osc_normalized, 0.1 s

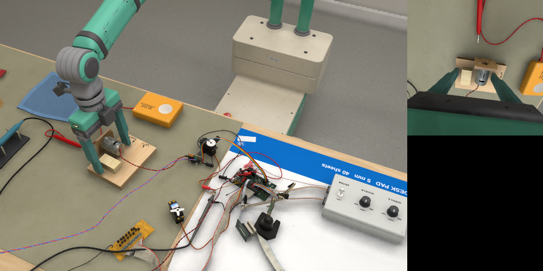R 850 -115 34, 2 15 -99, -99 12 0, 98. Camera 1426 411 912, -61 -29 -74, -42 91 0

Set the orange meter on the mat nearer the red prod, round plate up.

[0.004, 0.007, -0.001, 0.000, 0.000, 0.001, -0.54]
